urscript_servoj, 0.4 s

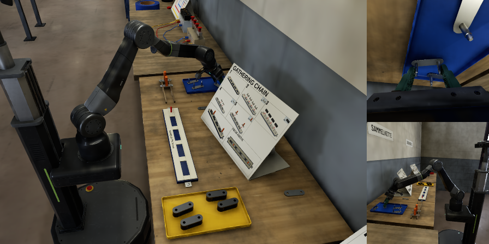R joints -29 50 59 -3 41 6, 741 294 33, 46 22 -86, -42 91 0, 57. Torso joints 346. Base. Camera 301 -1015 793, 14 78 -61, 98 -17 0
servoj([-0.5054, 0.8650, 1.0241, -0.0543, 0.7169, 0.1018])
rq_move(124)
set_torso([0.346])
set_base([0.000, 0.000, 0.0000])

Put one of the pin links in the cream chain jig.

servoj([-0.5046, 0.8316, 1.0196, -0.0550, 0.7553, 0.1039])
rq_move(147)
